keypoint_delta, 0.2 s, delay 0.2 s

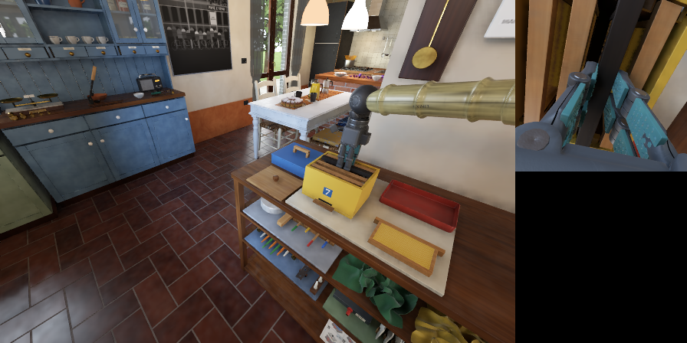R 333 383 633, -1 100 -1, 70 1 71, 19. Base. Camera 541, 0 55 83, 100 0 0

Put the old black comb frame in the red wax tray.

R500424499508499508492499492 B500500500
